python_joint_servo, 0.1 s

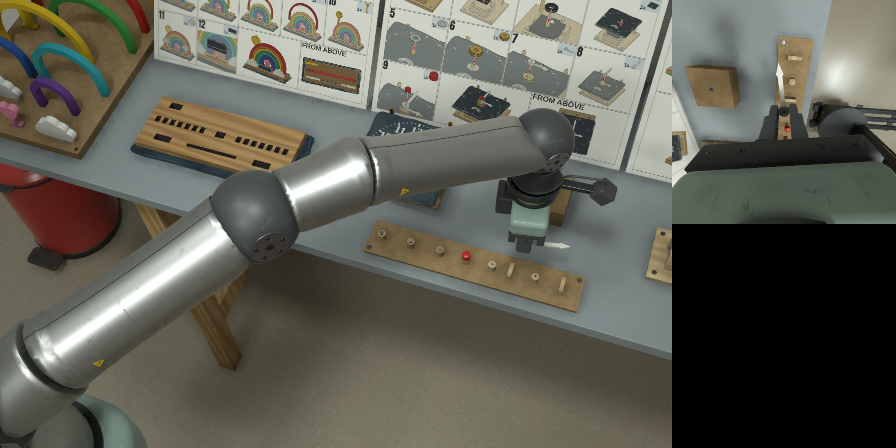R joints 41 64 -7 44 6 72 34, 555 -492 95, 0 0 -100, -99 -17 0, 15. Torso joints 513. Camera -97 -570 1150, 47 27 -84, 37 -93 -9
arm.servo_j([0.719, 1.121, -0.116, 0.772, 0.110, 1.252, 0.599])
arm.gripper.move(0.015)
torso.move(0.513)

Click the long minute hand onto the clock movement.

arm.servo_j([0.687, 1.080, -0.090, 0.836, 0.085, 1.227, 0.487])
arm.gripper.move(0.000)
